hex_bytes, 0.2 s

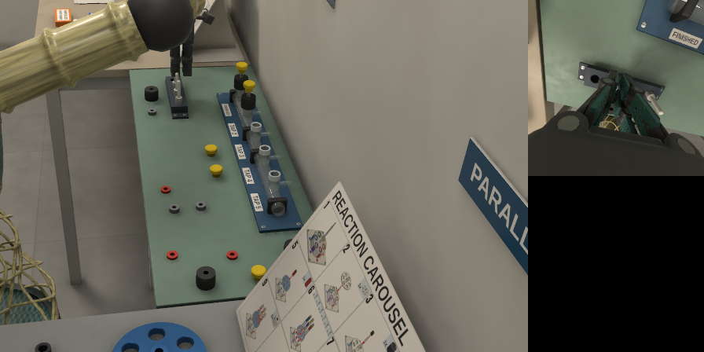R -157 804 1589, 0 100 0, 20 1 -98, 6. Camera 881, 4 58 82, 100 -7 0

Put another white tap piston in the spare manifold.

8027FF70D800800800FFE
